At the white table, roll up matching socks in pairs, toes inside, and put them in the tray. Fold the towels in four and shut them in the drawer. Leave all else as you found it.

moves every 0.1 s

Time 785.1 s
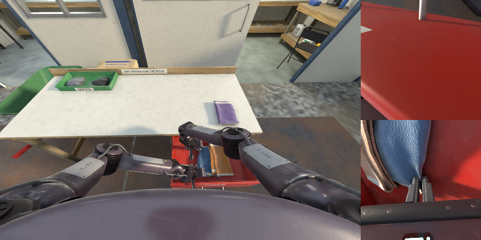C555 R533708331547588509412547500006e548598292 L532707292549585519413550500012e432608282 E500554

Le502498503
L499501499500500501495
R501500499500500501490 L500501500500500501495
L500501499500500501495
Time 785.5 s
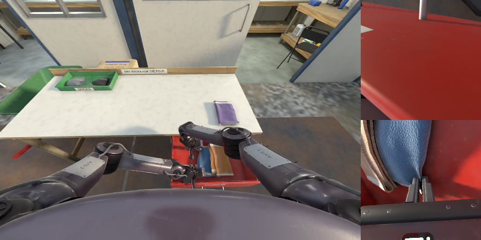C555 R533708331546588509411546500006e548598292 L532707292549585519413550500010e432607283 E500554

L499501499
hold
hold
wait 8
R498499499 L497501499
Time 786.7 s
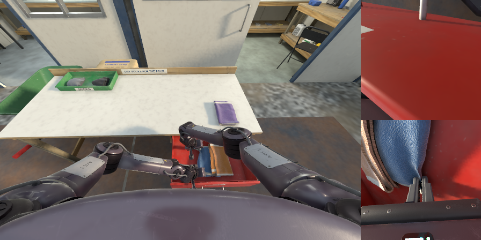C555 R533708331546588509411546500005e548598293 L532707292549585519413550500010e432607283 E500554

R495499499 L495501499
R491498499 L491500500500499502500
R487496499 L487499499500499503500
R485495499 L484498499500500504500
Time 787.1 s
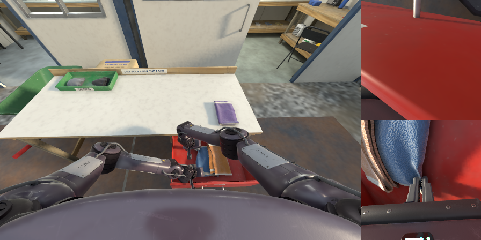C555 R529707331546588509411546500005e545598292 L529706291547586520412548500010e430607283 E500554

R484495498500500501500 L484498500500500504500
R484496499500500502500 L484498500500500504500
R483496499500500503500 L484498499500500504500e492494504
R483497499500500503500 L483498499500499504500
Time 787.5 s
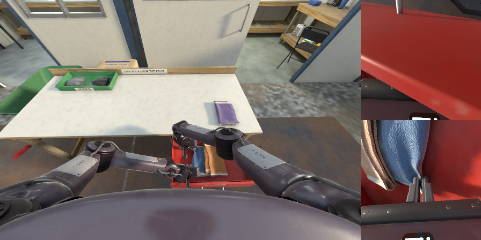C555 R522705331543590508410544500005e541597291 L522705292543588520410543500010e426605284 E500554

R484497499501500503500 L483498499499500504500
R484497499501500504500 L484498499500500504500
R485497499500500504500 L486497499500500503500
R490498499 L489498499500500503500
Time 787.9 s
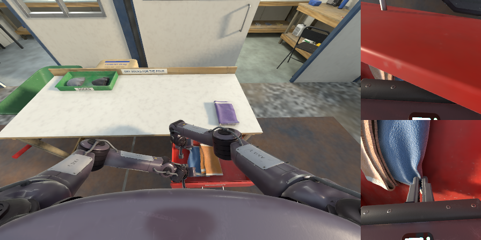C555 R515704331539592509408539500005e538597291 L515705291538590519408539500010e421603284 E500554

R494498499500500502500 L493499499
R497499498 L497500499
R500499499
hold
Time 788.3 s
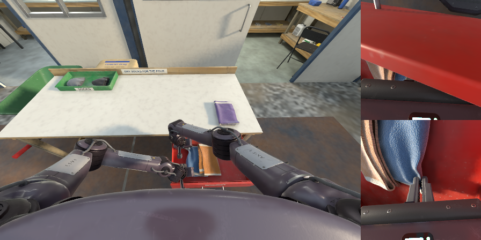C555 R513704331538592509407538500005e538597291 L513704291537591519407538500010e420603284 E500554

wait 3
R501499499
hold
hold
R502497499 L501497499
R503494499 L503494500
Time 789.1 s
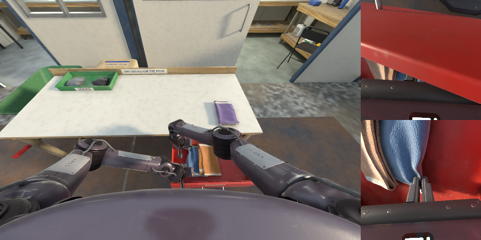C555 R514703331538592509407538500005e539596291 L513704291537591519407538500010e420603284 E500554

R505490499 L505491500e502496505
R507487499 L506487499500500500500
R508485499e513493508 L507485500500500499500
R508484499 L508485500
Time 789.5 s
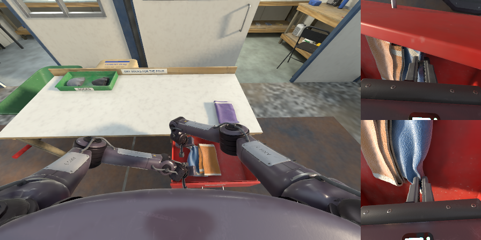C555 R516698331538592509407538500005e544594294 L516698292538590519408539500009e419601286 E500554

R508485499 L507485499500500499500
R507484499500501501500 L507484499
R505484499 L505484500
R504484499500500502500 L505484499e501495504
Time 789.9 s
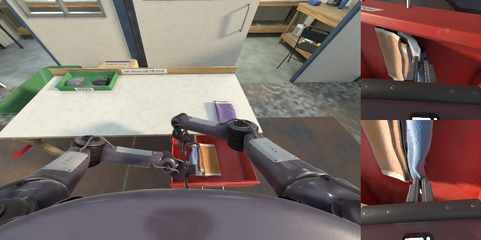C555 R519691331537593509407537500005e551592297 L519691292539590519408540500009e419600286 E500554

R504484499500500502500 L504485499e501495505
R504485499500500502500 L504485499
R502489499 L502489499
R501492499500500501500 L501493499
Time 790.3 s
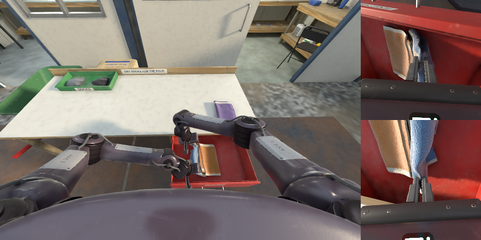C555 R520686331534593509406535500005e556590298 L520686292539590519408540500009e419599288 E500554

R500496499 L500497499
hold
hold
hold
R499497499 L500497499
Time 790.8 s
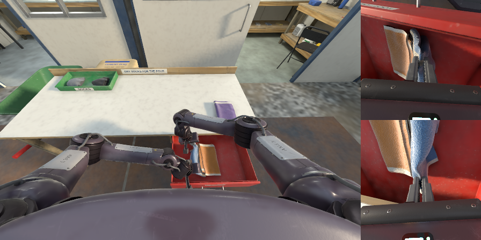C555 R520685331534594509406534500005e557590298 L520685292539590519408540500009e419599288 E500554

R498495499 L498495499
R495492499500500501500e497492505 L496492499
R494490498e495487508 L494490499500499499500
R493488499e495486507 L493488500
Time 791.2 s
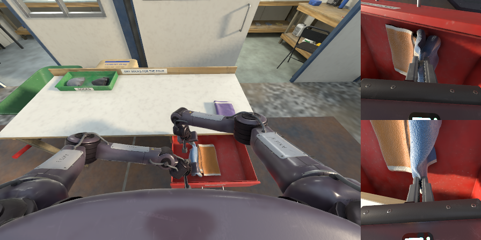C555 R518682331534594509406534500005e556586300 L518682291540590519409541499009e416597287 E500554

R493487499500500501500e495485507 L493487500
R493486499e496484507 L493487499
R493486499500500501500e494485507 L493487498
R493487499e494485506 L493487499
